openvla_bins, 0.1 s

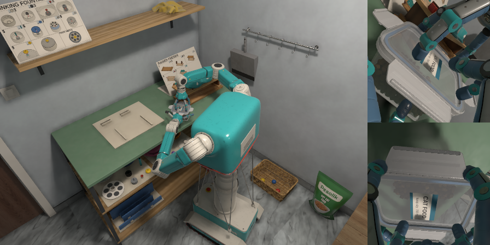R -12 -119 1824, 4 81 58, 51 49 -71, 111, tips 0 -69 124, 58 0 126, 0 56 126, -49 0 127. L -24 -71 1802, 25 -54 80, -5 -84 -54, 66, tips 0 40 120, 93 0 111, 0 -40 117, -93 0 111. Base. Camera 1167, -7 -77 -64

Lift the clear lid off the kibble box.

128 127 128 128 128 128 183 128 126 128 131 128 128 129 131 129 125 128 128 128 129 126 128 128 127 135 128 128 128 128 128 128 128 128 128 128 128 128 128 128 128
